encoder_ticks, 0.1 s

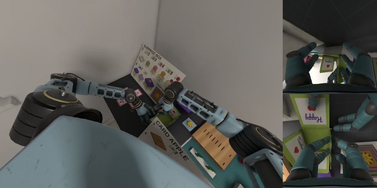R joints 62 9 -87 84 68 -84 14, 391 48 80, -9 5 -99, 47 88 0, 0, tips 19 -4 130, 19 7 130, -19 7 131, -19 -4 131. L joints 30 61 -74 115 -96 37 56, 321 90 45, 0 -68 -73, 93 27 -26, 64, tips 19 40 131, 19 -41 131, -19 -39 132, -19 39 131. Torso joints 780. Base. Camera 113 37 664, 46 28 -84, 52 -86 0
2749,2148,1054,3009,2820,1089,2205,0,19,-4,130,19,7,130,-19,7,131,-19,-4,131,2392,2743,1203,3358,961,2468,2691,64,19,40,131,19,-41,131,-19,-39,132,-19,39,131,780,0,0,2048

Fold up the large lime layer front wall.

2744,2150,1061,3004,2833,1094,2188,0,19,19,116,19,-30,101,-19,-31,99,-19,34,97,2407,2816,1227,3390,1012,2502,2675,69,19,41,131,19,-44,131,-19,-43,131,-19,41,131,780,0,0,2048
